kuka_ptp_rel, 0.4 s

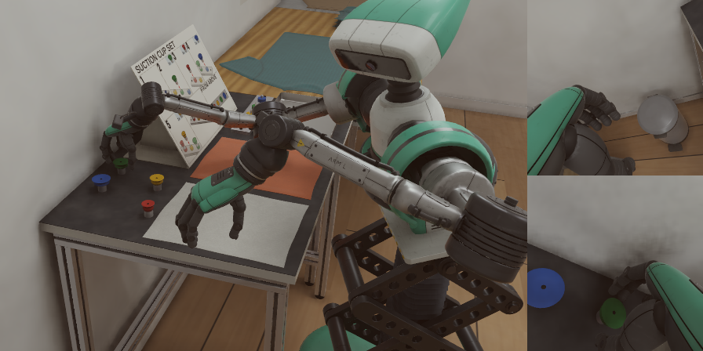R joints 70 22 -32 72 11 -91 50, 712 -262 36, 0 -1 -100, 82 -57 0, 51, tips 15 14 124, 24 80 125, 6 80 125, -10 40 66, -21 39 60. L joints 3 105 32 127 88 -70 47, 479 276 193, 0 -1 -100, -100 1 0, 52, tips 15 -14 124, 21 -80 126, 4 -81 125, -12 -81 122, -27 -83 109. Torso joints 151. Base. Camera 489 1087 772, -9 -86 -50, -100 8 4

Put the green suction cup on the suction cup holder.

R: GRIP(41.7)
R: SET_thumb({thumb_x -0.1, thumb_y 4.9, thumb_z 0.0})
R: SET_index({index_x 0.0, index_y -5.2, index_z 0.0})
R: SET_middle({middle_x 0.0, middle_y -5.1, middle_z 0.0})
L: PTP_REL {A1 -0.01, A2 0.06, A3 0.03, A4 -0.01, A5 0.03, A6 0.01, A7 0.03}
L: GRIP(52.4)
